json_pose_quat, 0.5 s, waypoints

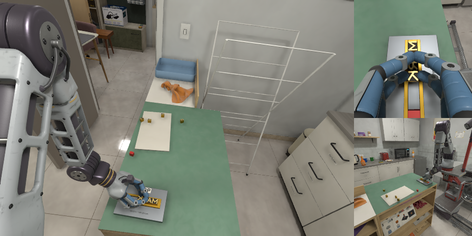R 556 -112 56, -2 -71 -71, -100 4 -1, 0, tips 18 -3 146, 18 7 146, -18 15 146, -18 -16 146. Base. Camera 298 -204 730, 74 0 -68, 9 -99 10
{"arm": {"position": [0.556, -0.112, 0.056], "rotation": [0.275, 0.639, -0.666, 0.268], "gripper": 0.000, "thumb": [0.018, -0.003, 0.146], "index": [0.018, 0.007, 0.146], "middle": [-0.018, 0.015, 0.146], "ring": [-0.018, -0.016, 0.146]}, "base": [0.000, 0.000, 0.000]}

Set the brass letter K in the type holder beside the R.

{"arm": {"position": [0.555, -0.113, 0.057], "gripper": 0.027, "thumb": [0.018, -0.022, 0.146], "index": [0.018, 0.021, 0.147], "middle": [-0.018, 0.022, 0.147], "ring": [-0.018, -0.022, 0.146]}}
